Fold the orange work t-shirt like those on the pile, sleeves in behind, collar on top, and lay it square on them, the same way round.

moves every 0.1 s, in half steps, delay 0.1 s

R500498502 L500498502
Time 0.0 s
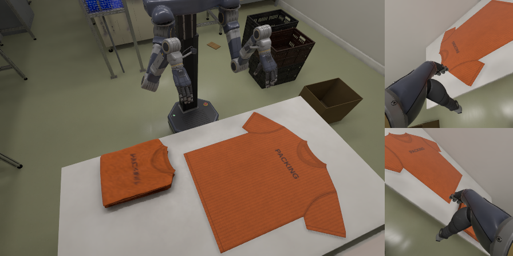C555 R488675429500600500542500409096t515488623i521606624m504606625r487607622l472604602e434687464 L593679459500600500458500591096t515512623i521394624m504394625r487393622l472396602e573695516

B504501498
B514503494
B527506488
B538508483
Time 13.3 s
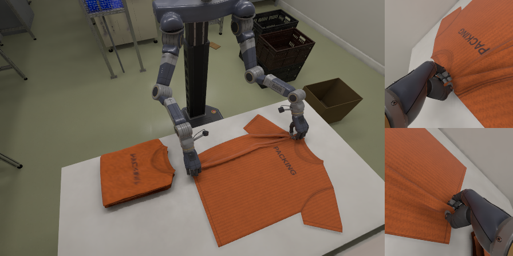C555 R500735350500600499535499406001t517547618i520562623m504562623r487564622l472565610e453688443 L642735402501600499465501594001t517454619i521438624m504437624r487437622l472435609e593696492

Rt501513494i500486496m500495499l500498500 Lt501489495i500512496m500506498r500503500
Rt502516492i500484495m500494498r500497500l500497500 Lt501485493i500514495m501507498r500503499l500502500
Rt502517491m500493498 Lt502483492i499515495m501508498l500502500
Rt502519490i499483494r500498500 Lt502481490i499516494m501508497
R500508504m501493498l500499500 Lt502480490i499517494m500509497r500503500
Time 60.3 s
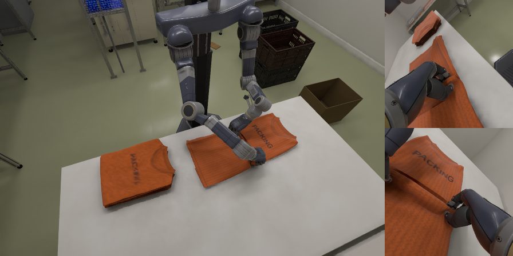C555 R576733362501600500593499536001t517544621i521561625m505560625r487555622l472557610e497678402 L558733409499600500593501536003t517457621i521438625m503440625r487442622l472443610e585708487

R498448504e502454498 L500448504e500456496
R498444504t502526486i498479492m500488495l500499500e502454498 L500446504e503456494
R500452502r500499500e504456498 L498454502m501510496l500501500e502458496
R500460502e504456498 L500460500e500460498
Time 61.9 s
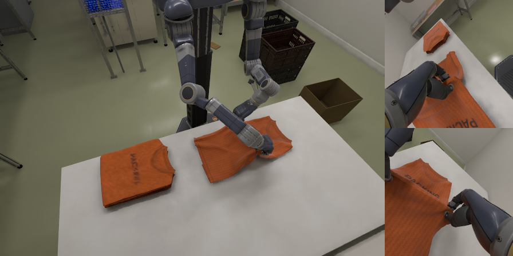C555 R576705362500600500593500536001t516544622i518561626m505559626r487553622l472554610e496649402 L558705409500600500593500536003t516457622i518439626m503441626r487444622l473445610e585679487

hold
Lt503471485
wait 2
Li499524490m501511495l500501500
hold
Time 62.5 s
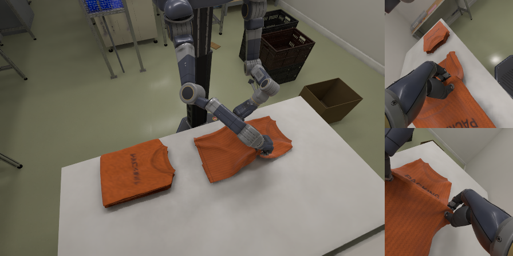C555 R576705362500600500593500536001t516544622i518561626m505559626r487553622l472554610e496649402 L558705409500600500593500536003t518457622i523439626m503441626r487445623l473445610e585679487

R502496504 L502496504
R504490504 L503490506t500469484i491521492
R505482507 L507484509t499469483m501512495
R509474509 L511476509i490521491r500503499
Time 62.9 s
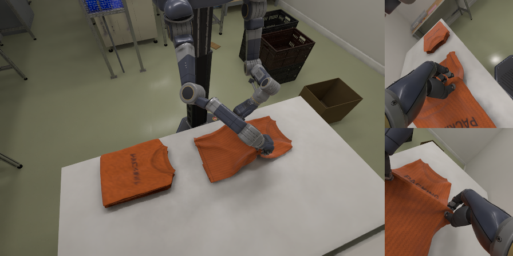C555 R577704363500600500593500536001t516544622i518561626m505559626r487553622l472554610e496649402 L559703409500600500593500536003t520459623i527440627m504442626r487446622l473446610e585679487

R513468511 L515468512t500469483r500503499l500501500
R515462514 L519462514i494523490
R516458516 L520460516t502469483
R516458516 L518460516i500524490
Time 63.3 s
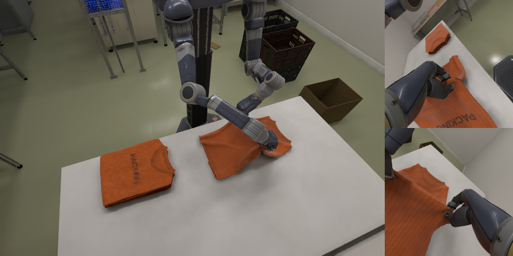C555 R580696365500600500593500536001t516544622i518561626m505559626r487553622l472554610e497647401 L563696412500600500593500536002t517458623i516440626m504442626r487447622l472447610e587678486

R517460514 L518460516500502498500
R517460514 L521460514
R517458514 L519460514
R517458514 L518460516
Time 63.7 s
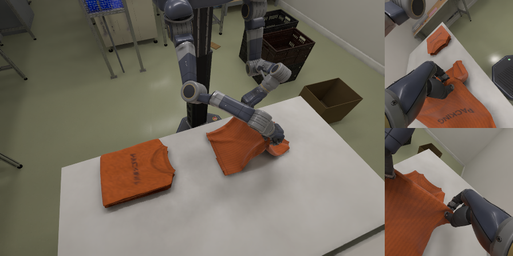C555 R584687368500600500593500536001t516544622i518561626m505559626r487553622l472554610e499645400 L568687415500600500594500535002t516458623i516440626m504443626r487447622l472447610e589677484

R517458514 L518460516
R516460516 L521460514
R517460514 L519460514
R517460514 L518460516e523488488
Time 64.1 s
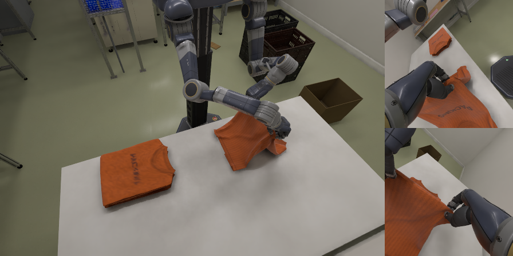C555 R588678370500600500593500536001t516544622i518561626m505559626r487553622l472554610e501641399 L572678418500600500594500535002t516458623i516440626m504443626r487447622l472447610e591675482

R516460516 L518460516e533486490
R516458516 L518460516e539484492
R516460516 L520460516e549480495
R518460516 L520460516e555476498
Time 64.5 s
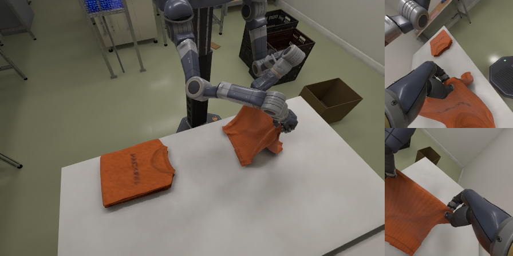C555 R592670373500600500593500536001t516544622i518561626m505559626r487553622l472554610e504638398 L577670421501600500594500535002t516458623i516440626m504443626r487447622l472447610e600672480

R518460516 L518462516e552476500
R518460516 L518462516e550474502
R518460518500502500500 L518462518500502500500e550472502
R516460518 L518462518e546470501
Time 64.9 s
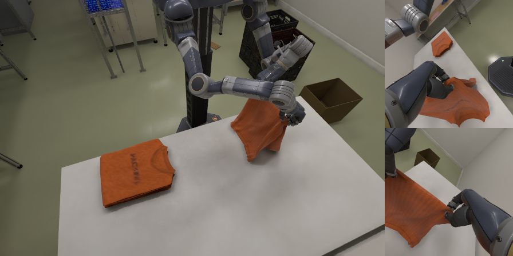C555 R597661376500600500594500535001t516544622i518561626m505559626r487552622l472554610e508633397 L581661424501600500594500535002t516458623i516440626m504443626r487447622l472447610e611666481

R516460518 L518460516e544470503
R518460516 L518460516e542468503
R518462516 L518462516e540468502
R518460516 L518460518e540468504
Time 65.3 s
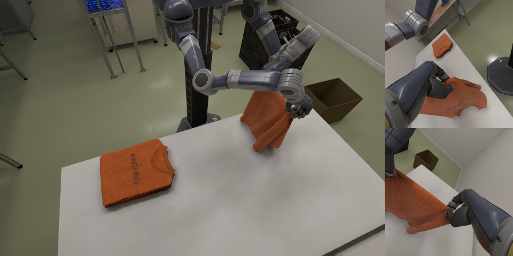C555 R601654379500600500594500535001t516544622i518561626m505559626r487552622l472554610e511629397 L585654427501600500594500534002t516458623i516440626m504443626r487447622l472447610e618661481

R516460516 L518460518e538466506
R516460516 L518460516e536466506
R516460516 L518462516e533466508
R516460518 L518462516e533464508
